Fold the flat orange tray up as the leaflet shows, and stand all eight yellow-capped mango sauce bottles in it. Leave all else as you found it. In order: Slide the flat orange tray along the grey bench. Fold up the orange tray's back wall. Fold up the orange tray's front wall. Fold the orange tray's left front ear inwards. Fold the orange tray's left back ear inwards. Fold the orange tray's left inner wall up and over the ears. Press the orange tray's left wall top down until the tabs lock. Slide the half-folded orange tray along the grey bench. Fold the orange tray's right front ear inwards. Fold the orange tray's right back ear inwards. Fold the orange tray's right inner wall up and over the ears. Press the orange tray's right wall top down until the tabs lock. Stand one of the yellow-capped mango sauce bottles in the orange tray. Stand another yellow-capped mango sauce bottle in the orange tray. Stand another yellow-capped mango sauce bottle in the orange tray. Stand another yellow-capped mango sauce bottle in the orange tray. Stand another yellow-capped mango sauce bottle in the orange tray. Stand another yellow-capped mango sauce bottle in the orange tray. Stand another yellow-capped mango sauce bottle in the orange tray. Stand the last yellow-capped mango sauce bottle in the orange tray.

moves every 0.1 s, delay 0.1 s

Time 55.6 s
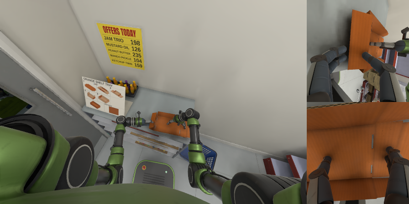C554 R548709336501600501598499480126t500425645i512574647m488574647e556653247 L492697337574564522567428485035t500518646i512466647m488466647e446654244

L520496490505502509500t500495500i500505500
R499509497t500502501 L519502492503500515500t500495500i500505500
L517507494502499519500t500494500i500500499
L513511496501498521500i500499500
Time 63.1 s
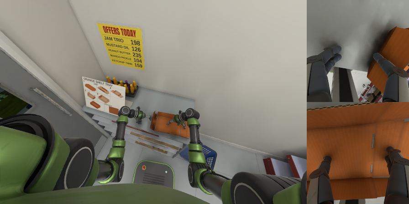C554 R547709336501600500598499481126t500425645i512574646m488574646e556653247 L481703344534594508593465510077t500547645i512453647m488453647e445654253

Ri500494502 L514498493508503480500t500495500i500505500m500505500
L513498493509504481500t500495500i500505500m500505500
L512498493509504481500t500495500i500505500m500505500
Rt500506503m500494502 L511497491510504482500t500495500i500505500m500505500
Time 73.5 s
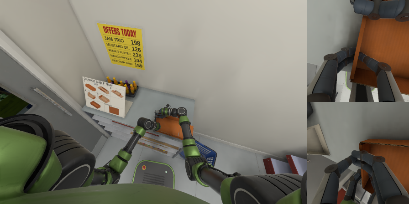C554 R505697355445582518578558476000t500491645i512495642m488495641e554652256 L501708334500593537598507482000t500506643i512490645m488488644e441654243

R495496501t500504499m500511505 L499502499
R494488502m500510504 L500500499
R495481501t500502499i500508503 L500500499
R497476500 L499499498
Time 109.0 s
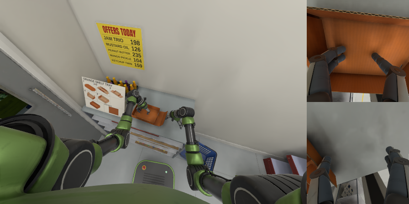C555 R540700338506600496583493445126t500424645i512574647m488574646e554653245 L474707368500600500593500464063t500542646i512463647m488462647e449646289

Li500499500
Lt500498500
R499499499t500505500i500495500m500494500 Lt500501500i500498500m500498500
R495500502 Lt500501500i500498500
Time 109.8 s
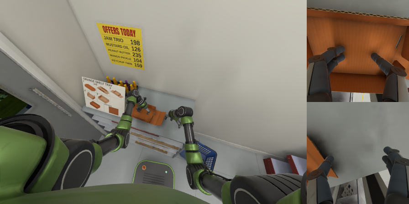C555 R538701339506600496583493445119t500432646i512568647m488567647e554653246 L474707369500600500593500464063t500541645i512461647m488461647e449645289

R492507502t500504500i500497500m500495500
R492507503501500502500t500504500i500497500m500495500
R493506503t500504500i500497500m500495500
R493506503502500501500t500504500i500497500m500495500
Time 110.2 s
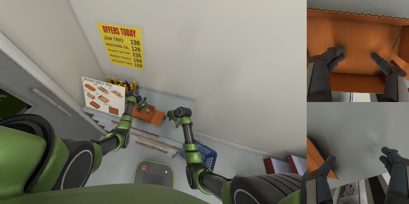C555 R535703341503600498584496445108t500437646i512563647m488560647e553653246 L474707369500600500593500464063t500541645i512461647m488461647e449645289

R494506503502500501500t500503500i500497500m500495500
R494506502502500502500t500503500i500497500m500495500
R495505502502500503500t500503500i500497500m500495500
R496501501504500506500t500504500i500497500m500495500
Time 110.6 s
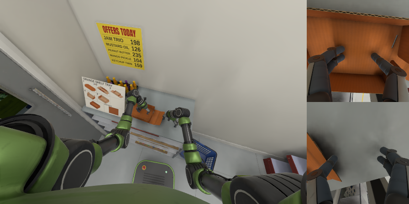C555 R533705342502600499584498445099t500441646i512560647m488555647e553653246 L474707368500600500593500464063t500541645i512461647m488461647e449645289

R496498501506500510500i500497500m500495500
R495495501509500513500t500504500i500496500m500495500
R493495500511499515500m500495500
R490494500513499515500t500504500i500496500m500495500
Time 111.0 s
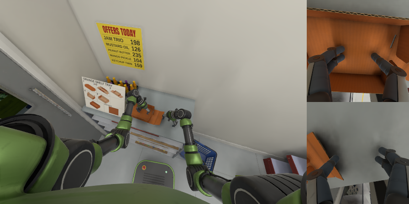C555 R531705343491599506583510446091t500445646i512556647m488549647e554654244 L474707368500600500593500464063t500541645i512461647m488461647e449645289

R488494501514500515500t500503500i500496500m500495500
R486494501515500514500t500504500m500495500
R484495501515499514500t500504500i500496500m500495500
R483495500516499514500i500496500m500495500
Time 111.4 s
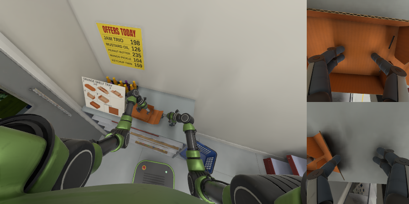C555 R526703344474594521580533450081t500450646i512552647m488543647e554654237 L474707369500600500593500464064t500541645i512461647m488460647e449645289

R484497500516499514500t500504500i500496500m500495500
R485497499517498513500t500504500i500496500m500495500
R485497498517498512500t500504500i500496500m500495500
R485495496517498510500t500504500i500496500m500495500
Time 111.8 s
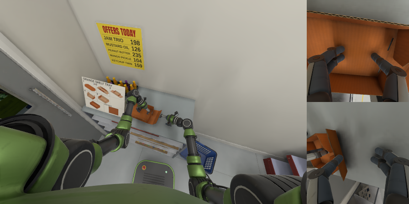C555 R520702345458583537573555460071t500455646i512548647m488538647e554654231 L474707369500600500593500464064t500541645i512461647m488460647e449645289

R485493495517498509500t500504500i500496500m500495500
R486490495516498507500t500505500i500495500m500495500
R485488495515498505500t500505500m500495500
R483486496512498501500t500505500i500495500m500495500
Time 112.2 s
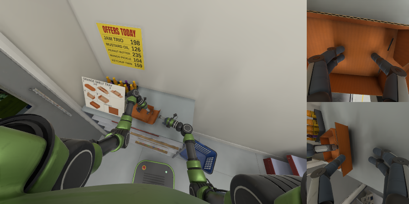C555 R515699344449569552567570474059t500462646i512543647m488532647e554654226 L474707369500600500593500464064t500541645i512461647m488460647e449645289

R480486497509499498500t500505500i500495500m500495500
R477490500504500493500t500506500i500495500m500495500
R477496501498501488500t500506500i500495500m500495500
R479502503493503485500t500506500i500495500m500495500
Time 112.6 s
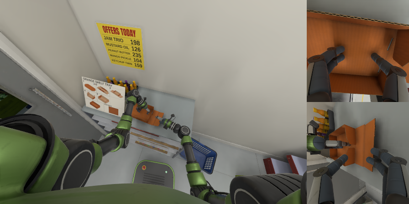C555 R509695343449563559568571483047t500468646i512538647m488527647e555654223 L474707369500600500593500464064t500541645i512461647m488460647e449645289

R482506503491504483500t500506500i500495500m500495500
R487508503490503482500t500506500i500495500m500495500
R491510502490501481500t500506500i500494500m500495500 L500498498501500501500
R495511502490500481500t500506500i500494500m500495500 L501495497501499503500
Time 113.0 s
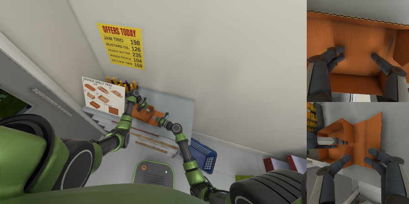C555 R502697344465577553580554474034t500475646i512532647m488521647e556654226 L474707369500600500593500464064t500541645i512461647m488460647e449645289

R498511501491500483500t500506500i500494500m500495500 L501493496
R499507500494500488500t500506500i500494500m500495500
Rt500506500i500494500m500495500
Rt500506500i500494500m500495500
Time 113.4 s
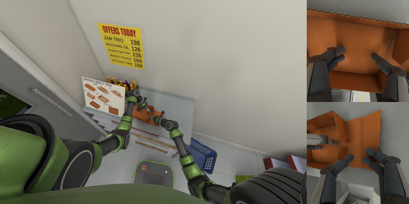C555 R501701345482588545589534470021t500482646i512525647m488515647e554654232 L474706368498600501593503464064t500541645i512461647m488460647e450646288

Rt500506500i500494500m500495500
R501499499t500506500i500494500m500495500
Rt500506500i500494500m500495500
Rt500505500i500494500m500495500 L500499499
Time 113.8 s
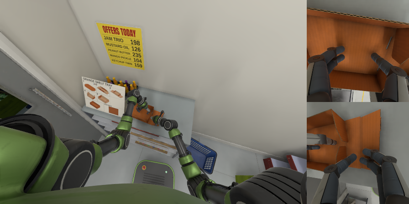C555 R501701345483588544590532470008t500490646i512519647m488510647e554654233 L474706368498600501593503464064t500541645i512461647m488460647e450646288

R501499498i500494500m500496500
Ri500494500m500497500
Ri500494500
Ri500494499
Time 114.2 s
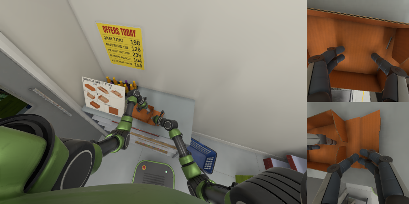C555 R501701345483588544590532470000t500494646i512512647m488505647e554654233 L474705368498600501593502464064t500541645i512461647m488460647e450646287

Rt500501499i500496499
Rt500504498i500498499m500497499
Rt500506497i500497498m500495497
Rt500509496i500495498m500492497
Rt500504498i500498499m500496498
R501497498t500502499i500500499m500498499 L500500499500501500500
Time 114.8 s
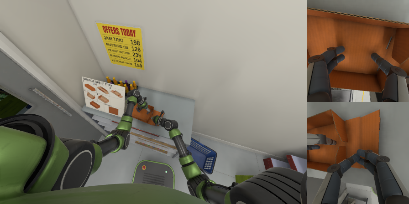C555 R502701345483588544590532470000t500497645i512506646m488504647e554654233 L474706368498600501593502464064t500541645i512461647m488460647e450646287

R504491497i500501500 L499502498500502499500
R508484496i500499500 L498505498500502498500
R513479495499500500500i500499500m500497499 L497507498499502498500
R519479493498501499500i500499500 L497508498
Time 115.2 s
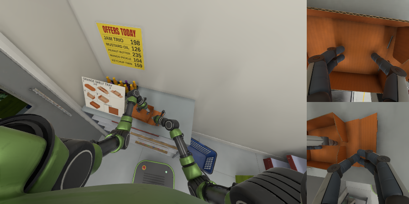C555 R503698344483588544590532470000t500496645i512507646m488504647e555654232 L474707368499600501593501463064t500541645i512461647m488460647e449646288

R527484492495502498500 L498508499
R536491490492503496500 L499509498500501500500
R544496489490504495500
R549498489488505495500 L502509498i500498501
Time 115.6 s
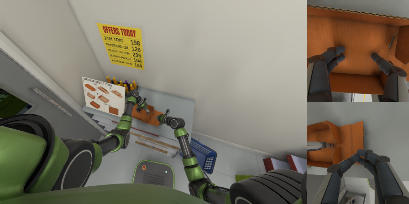C554 R513693342487591539590528466000t500496645i512507646m488504647e555654231 L473708368500600501592501462063t500541645i512461646m488461646e449646289

R552498489487506495500 L508509496t500499501m500499501
R552497489487506495500 L517509493
R552498488487506495500 L527509490t500501501
R553499488487506495500 L533509486t500503501
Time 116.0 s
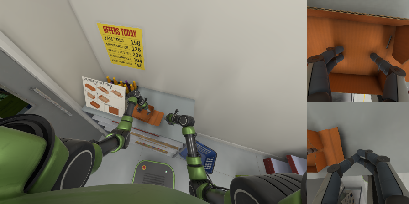C554 R532692337494597525588517456000t500496645i512507646m488504647e555654230 L477708368500600501592501462063t500538645i512458647m488458647e450646289

R553500487486507495500 L536509485i500503500m500503500
R550502487486507495500 L538509484t500505501
R545507487486507495500 L538509484t500506501i500504500m500504500
R538511488487506495500 L536509484t500507501i500505500m500504500
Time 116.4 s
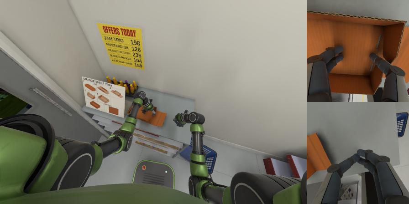C554 R550693333501600510585504448000t500496645i512507646m488504647e555654233 L489708364500600501592501461063t500537645i512457647m488458646e453646287

R528511490489505496500 L531509485m500505500
R520509493492503497500 L525507488t500509501
R511505495 L516502491t500510501i500504501m500504501
R505502498498501499500 L508495494t500511501i500504501m500503501
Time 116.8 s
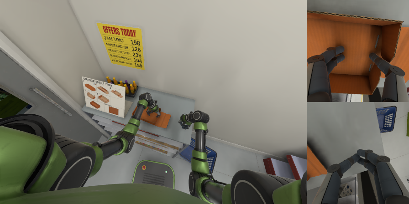C554 R559697329505600497582494443000t500496645i512507646m488504647e555654237 L498708361500600501592500461059t500537645i512460646m488461646e456647285

L503487496
R499499499 L498481499t500505500i500499500m500499500
L491483501t500497499i500498499m500498499
L482490505t500495499i500497499
